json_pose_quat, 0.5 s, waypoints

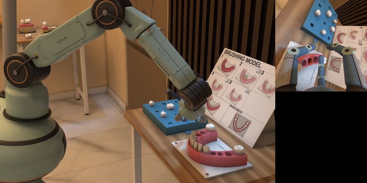R 506 -200 116, 34 69 -64, 92 -10 38, 36, tips 0 -26 146, 22 13 146, -23 13 146. Base. Camera -81 -1207 658, 33 87 -36, 93 -36 -2
{"arm": {"position": [0.506, -0.200, 0.116], "rotation": [0.124, -0.622, -0.660, -0.403], "gripper": 0.036, "thumb": [0.000, -0.026, 0.146], "index": [0.022, 0.013, 0.146], "middle": [-0.023, 0.013, 0.146]}, "base": [0.000, 0.000, 0.000]}

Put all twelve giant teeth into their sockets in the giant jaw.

{"arm": {"position": [0.541, -0.089, 0.100], "rotation": [0.211, -0.454, -0.784, -0.366], "gripper": 0.037, "index": [0.023, 0.013, 0.146]}}
